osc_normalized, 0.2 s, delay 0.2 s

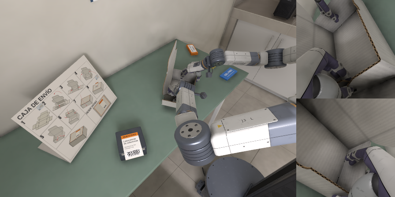R 592 -28 49, 8 -19 -98, 89 45 -2, 74, tips 18 15 124, 24 106 124, 9 104 126, -9 40 65, -21 39 59. L 555 174 34, 17 14 -98, -65 76 0, 0, tips 13 -37 123, 21 -49 123, 5 -49 124, -10 -44 55, -22 -42 51. Base. Camera 185 711 764, 49 -45 -75, -68 -73 0

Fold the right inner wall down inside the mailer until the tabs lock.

[0.000, 0.000, 0.000, 0.000, 0.000, 0.000, -0.73, -0.023, -0.141, 0.004, 0.000, 0.000, 0.000, 0.054, -0.011, 0.002, 0.006, -0.006, -0.003, 0.000, 0.000, 0.000, 0.002, 0.001, 0.000, -0.004, 0.003, 0.000, 1.00, 0.000, 0.000, 0.000, 0.000, 0.000, 0.000, 0.000, 0.000, 0.000, 0.000, 0.000, 0.000, 0.000, 0.000, 0.000, 0.000, 0.000, 0.000]
